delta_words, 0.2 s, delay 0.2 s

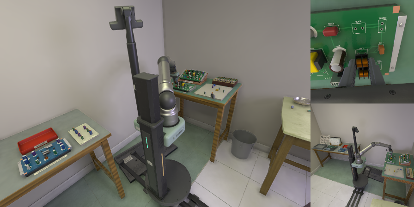R 193 558 1542, 20 95 22, -75 0 67, 23. Base. Camera 607, -4 47 88, 100 8 0

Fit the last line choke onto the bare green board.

R right 1 down 12 close 23 B500500500
